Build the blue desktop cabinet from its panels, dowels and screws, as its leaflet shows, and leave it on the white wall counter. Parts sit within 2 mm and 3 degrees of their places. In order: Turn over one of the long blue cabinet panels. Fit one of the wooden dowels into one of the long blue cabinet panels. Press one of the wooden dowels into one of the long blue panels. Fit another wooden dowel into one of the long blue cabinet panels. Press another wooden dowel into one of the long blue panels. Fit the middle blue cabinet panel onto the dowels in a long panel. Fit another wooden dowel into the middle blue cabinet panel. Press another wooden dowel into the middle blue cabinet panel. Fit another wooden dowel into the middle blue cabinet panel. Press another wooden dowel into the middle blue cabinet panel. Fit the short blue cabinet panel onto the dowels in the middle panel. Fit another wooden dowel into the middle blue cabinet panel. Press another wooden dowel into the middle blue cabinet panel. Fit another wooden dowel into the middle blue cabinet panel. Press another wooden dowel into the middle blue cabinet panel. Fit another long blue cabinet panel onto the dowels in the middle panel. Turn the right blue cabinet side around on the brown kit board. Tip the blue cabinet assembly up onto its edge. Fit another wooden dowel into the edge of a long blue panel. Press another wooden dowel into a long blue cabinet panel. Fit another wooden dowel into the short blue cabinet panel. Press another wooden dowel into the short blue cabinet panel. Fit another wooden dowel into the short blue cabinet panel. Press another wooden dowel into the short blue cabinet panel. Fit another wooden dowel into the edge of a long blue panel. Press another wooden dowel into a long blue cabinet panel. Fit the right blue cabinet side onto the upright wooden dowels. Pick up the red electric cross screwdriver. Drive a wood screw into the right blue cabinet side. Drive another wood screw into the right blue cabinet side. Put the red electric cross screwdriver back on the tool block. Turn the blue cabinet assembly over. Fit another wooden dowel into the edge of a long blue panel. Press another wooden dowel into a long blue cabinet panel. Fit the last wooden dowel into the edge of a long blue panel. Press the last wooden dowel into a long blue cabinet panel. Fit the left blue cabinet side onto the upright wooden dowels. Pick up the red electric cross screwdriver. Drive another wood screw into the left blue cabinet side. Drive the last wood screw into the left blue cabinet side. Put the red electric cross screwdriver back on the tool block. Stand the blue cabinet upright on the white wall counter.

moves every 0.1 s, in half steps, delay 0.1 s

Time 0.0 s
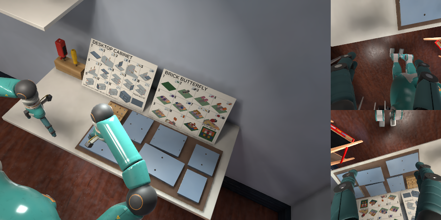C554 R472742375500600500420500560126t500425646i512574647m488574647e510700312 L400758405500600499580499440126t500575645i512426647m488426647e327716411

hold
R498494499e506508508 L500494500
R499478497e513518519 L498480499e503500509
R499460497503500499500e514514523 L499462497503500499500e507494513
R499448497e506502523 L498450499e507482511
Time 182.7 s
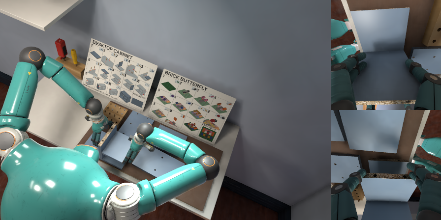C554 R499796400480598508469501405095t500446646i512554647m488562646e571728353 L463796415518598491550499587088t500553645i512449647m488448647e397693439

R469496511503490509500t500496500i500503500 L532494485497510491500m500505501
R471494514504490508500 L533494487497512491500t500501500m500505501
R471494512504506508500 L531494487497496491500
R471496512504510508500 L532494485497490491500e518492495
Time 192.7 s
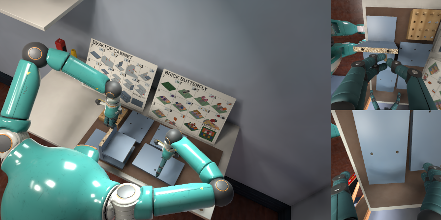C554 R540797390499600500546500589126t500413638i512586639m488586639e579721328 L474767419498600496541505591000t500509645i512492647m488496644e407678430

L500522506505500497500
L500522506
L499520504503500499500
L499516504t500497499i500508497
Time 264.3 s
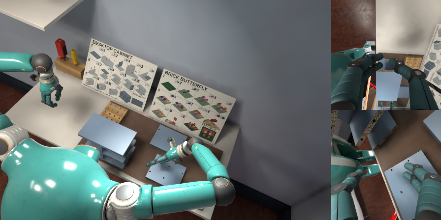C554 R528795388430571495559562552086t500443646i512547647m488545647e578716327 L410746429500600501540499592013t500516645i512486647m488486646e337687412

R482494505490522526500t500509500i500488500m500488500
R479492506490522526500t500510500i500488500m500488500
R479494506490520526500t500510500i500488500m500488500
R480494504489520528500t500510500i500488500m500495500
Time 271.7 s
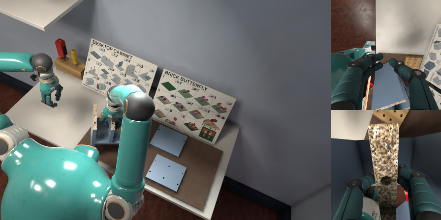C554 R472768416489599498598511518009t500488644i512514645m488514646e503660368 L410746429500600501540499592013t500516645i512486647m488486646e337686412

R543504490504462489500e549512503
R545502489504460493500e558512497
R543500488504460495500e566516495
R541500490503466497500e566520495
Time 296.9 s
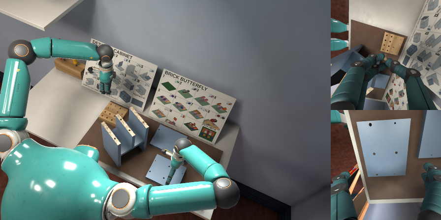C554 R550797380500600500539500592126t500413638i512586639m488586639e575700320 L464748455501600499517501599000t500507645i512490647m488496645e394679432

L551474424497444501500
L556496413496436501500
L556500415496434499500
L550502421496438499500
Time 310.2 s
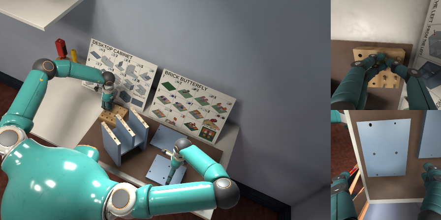C554 R550797380500600500539500592126t500413638i512586639m488586639e575700320 L461808472499600500541501591000t500508645i512491647m488496645e402713445

L500500500
L500498500
L500494500
L500488500
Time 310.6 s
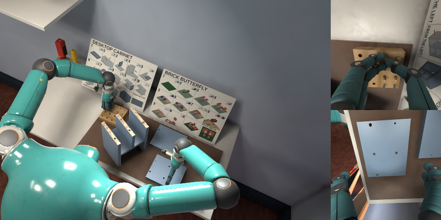C554 R550797380500600500539500592126t500413638i512586639m488586639e575700320 L461808472499600500541501591000t500508645i512491647m488496645e402713445

L500480500
L500466500e495474494
L500456500
L500470500
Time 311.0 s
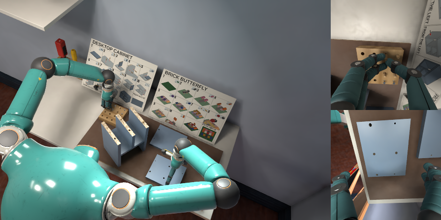C554 R550797380500600500539500592126t500413638i512586639m488586639e575700320 L461803472500600500541500591000t500508645i512491647m488496645e401709444

L500492500
L500500500i500508497
hold
L501496498
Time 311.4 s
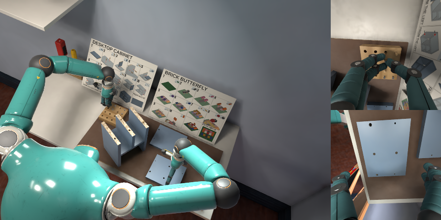C554 R550797380500600500539500592126t500413638i512586639m488586639e575700320 L461799472499600500541500591000t500508645i512491647m488496645e400707444

L504474493500498500500
L509444486500494500500
L513414477500488500500
L515394471498486499500
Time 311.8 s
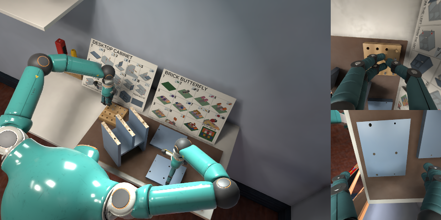C554 R550797380500600500539500592126t500413638i512586639m488586639e575700320 L462793470500600500539500592000t500508645i512491647m488496645e400703443

L516386469498484499500
L516384469500484500500e498438474
L516384469500484500500e501438471
L516384467497486501500e503444470
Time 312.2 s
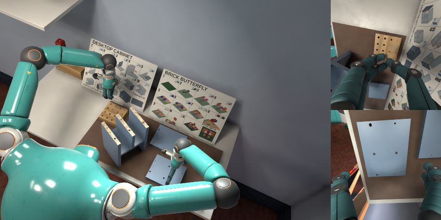C554 R550797380500600500539500592126t500413638i512586639m488586639e575700320 L465769464500600500528500596000t500508645i512491647m488496645e398690438

L516388467497484501500e508448469
L523392461498480499500
L534428437498470499500
L550464413498458499500
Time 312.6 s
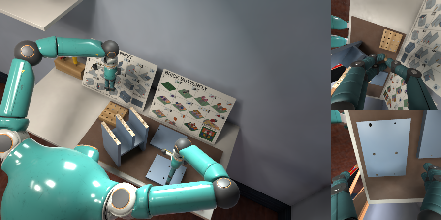C554 R550797380500600500539501592126t500413638i512586639m488586639e575700320 L469744456501600499515501599000t500508645i512491647m488496645e399678431

L559490399497450501500
L560498395496446501500
L560502395496446499500
L557502396496446499500
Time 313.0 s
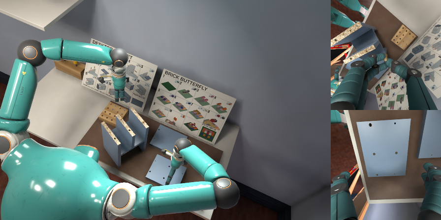C554 R550797380500600500539500592126t500413638i512586639m488586639e575700320 L481739435501600497479503598000t500508645i512491647m488496645e407671424

L554500401498450499500e551470449
L548502414498456499500e547474450
L537510436498468499500
L523518459498478499500
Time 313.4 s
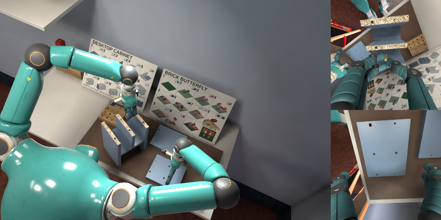C554 R550796380500600500539500592126t500413638i512586639m488586639e575700320 L493740414503600497445504583000t500508645i512491647m488496645e418664413

L512520481
L504518495498496499500
L500512500
L499506502
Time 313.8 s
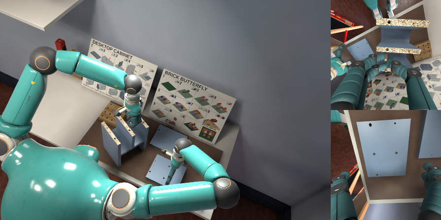C554 R550797380500600500539500592126t500413638i512586639m488586639e575700320 L496744409503600496436505577000t500508645i512491647m488496645e422664410

L499504502
hold
hold
hold
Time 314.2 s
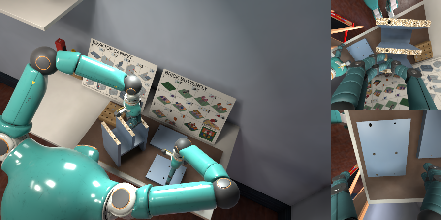C554 R550797380500600500539500592126t500413638i512586639m488586639e575700320 L496745409503600496436505577000t500508645i512491647m488496645e422665411

hold
L498508499t500497499i500509497
L496518499499500502500
L496528499
L498532499501500504500
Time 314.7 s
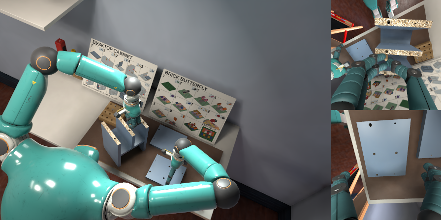C554 R550797380500600500539500592126t500413638i512586639m488586639e575700320 L496747409503600496436505577000t500509645i512492647m488496645e423665411

L498522499
L500510500
L500506500
L500508500
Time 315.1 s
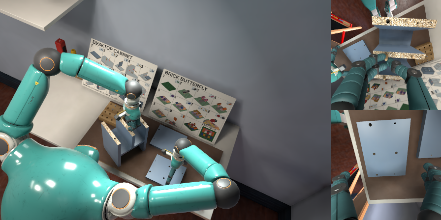C554 R550797380500600500539500592126t500413638i512586639m488586639e575700320 L495752409501600496436504577000t500509645i512492647m488497645e425667412

L500508500
L500506500
hold
hold
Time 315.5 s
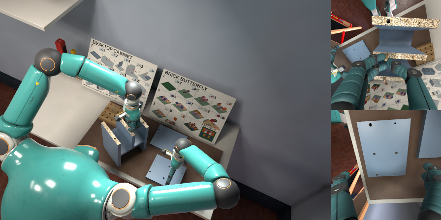C554 R550797379500600500539500592126t500413638i512586639m488586639e575700320 L495752408501600496436504577000t500509645i512492647m488497645e425667412

hold
hold
hold
hold
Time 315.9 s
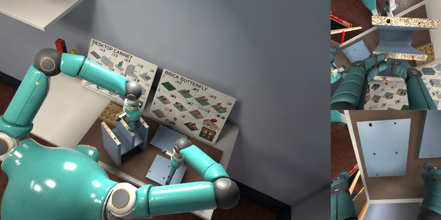C554 R550797380500600500539500592126t500413638i512586639m488586639e575700320 L495753408501600496436504577000t500508645i512492647m488497645e425667412

hold
hold
hold
Li500507497
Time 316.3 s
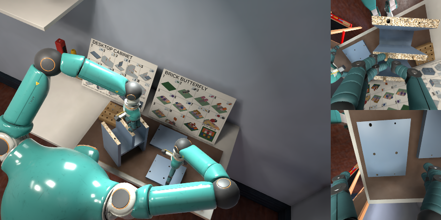C554 R550797380500600500539500592126t500413638i512586639m488586639e575700320 L495753408501600496436504577000t500508645i512492647m488497645e425667412

Lt500499500i500503499
Lt500501500i500499500m500499500
Lt500502500i500498500m500498500
Lt500503500i500497500m500496500
Lt500504500i500497500m500495500
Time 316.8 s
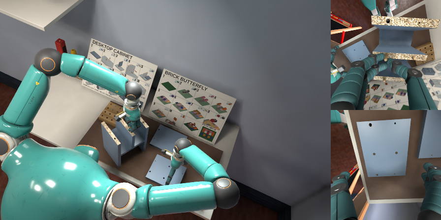C554 R550797380500600500539500592126t500413638i512586639m488586639e575700320 L495753409501600496436504577001t500510645i512489648m488496645e425667412

Lt500505500i500495499m500493501
L500500500i500497499m500493501
Lm500495501
Lm500497501
